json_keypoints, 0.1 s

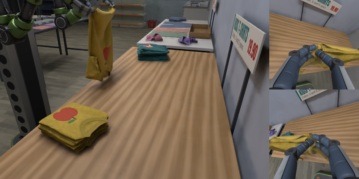R 536 -129 411, 75 30 -59, 14 -94 -30, 0, tips 0 -8 145, 12 3 147, -12 4 146. L 537 124 411, 75 -30 -59, -14 -94 30, 0, tips 0 8 145, 12 -3 147, -12 -5 147. Base. Camera 1033 -1041 504, -26 85 -45, 96 29 0
{"right": {"points": [445.8, -164.5, 482.2, 534.4, -119.2, 414.4, 537.3, -138.0, 408.4], "thumb": [0.0, -7.6, 145.0], "index": [11.5, 3.2, 146.6], "middle": [-11.5, 3.6, 146.1]}, "left": {"points": [446.9, 159.8, 482.4, 535.3, 114.3, 414.5, 538.1, 133.2, 408.5], "thumb": [0.0, 7.8, 144.7], "index": [11.5, -2.7, 147.0], "middle": [-11.5, -4.8, 146.7]}, "base": [0.0, 0.0, 0.000]}

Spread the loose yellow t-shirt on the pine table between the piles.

{"right": {"points": [447.1, -163.7, 482.0, 535.6, -118.5, 414.1, 538.4, -137.4, 408.2], "thumb": [0.0, 25.0, 122.8], "index": [11.5, -23.2, 130.9], "middle": [-11.5, -21.3, 130.9]}, "left": {"points": [448.2, 160.5, 482.0, 536.4, 114.8, 414.0, 539.3, 134.0, 407.9], "thumb": [0.0, -24.7, 122.3], "index": [11.5, 24.8, 130.2], "middle": [-11.5, 21.1, 130.8]}, "base": [-40.4, -18.2, 0.000]}
